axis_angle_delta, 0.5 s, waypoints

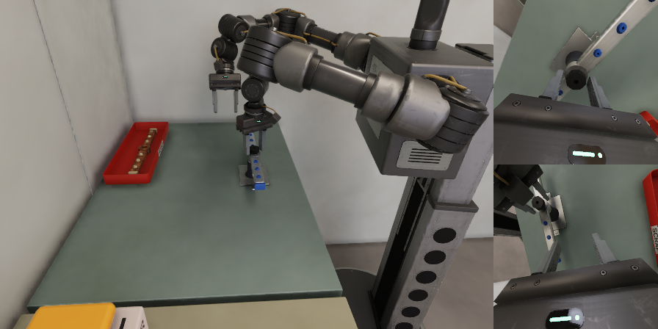R 581 -185 1044, -8 48 -87, 99 17 0, 60. L 465 -65 957, 0 -1 -100, 78 62 -1, 46. Base. Camera 383 857 1442, 10 -85 -51, -99 -12 1

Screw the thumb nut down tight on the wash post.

right position: 0.0 0.0 0.0
left position: 0.0 0.0 0.0; rotation: 0.01 0.00 1.00 59.6
base: 0.0 0.0 0.0
